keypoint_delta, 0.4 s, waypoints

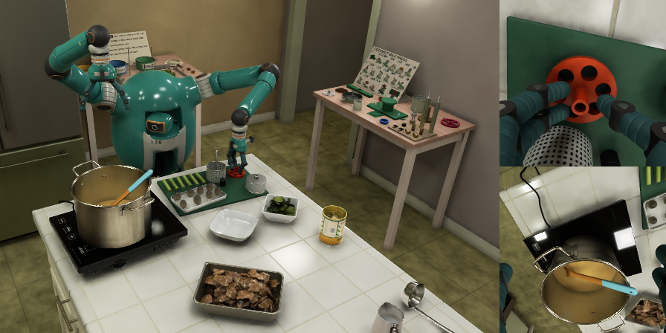R -461 692 1582, 3 99 -11, 96 1 28, 126, tips 0 -75 146, 12 74 147, -12 74 147. L 4 1067 1850, -1 100 0, 60 0 -80, 24, tips 0 21 145, 12 -20 147, -12 -20 147. Base. Camera 1115, 3 50 87, 100 -6 0

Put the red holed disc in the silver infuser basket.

R500500500t500500500i500500500m500500500 L500500500491500511509500488t500493500i500509500m500509500
